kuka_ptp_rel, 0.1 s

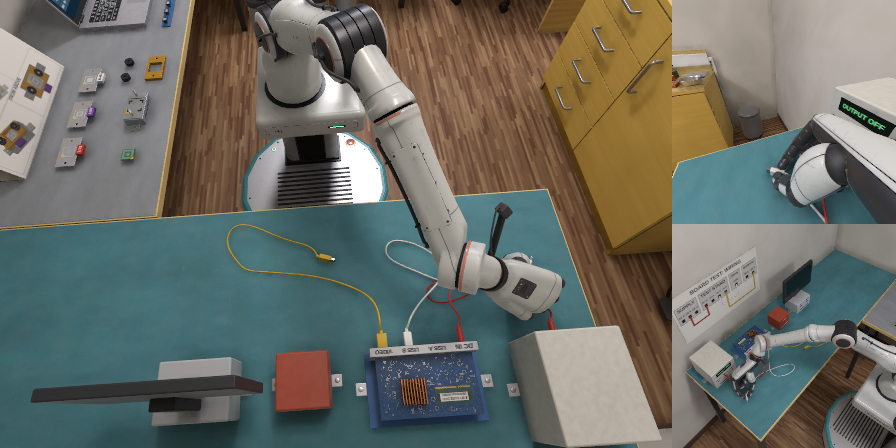R joints -25 55 66 44 60 -67, 631 498 18, -45 35 -82, 62 79 -1, 0, tips 24 56 174, 23 80 176, 9 64 89, -14 61 80, -31 59 73. Torso joints 465. Base. Camera 885 90 841, -44 -1 -90, 7 100 -4

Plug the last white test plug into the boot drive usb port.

PTP_REL {A1 0.00, A2 -1.06, A3 0.07, A4 -0.84, A5 0.59, A6 0.89}
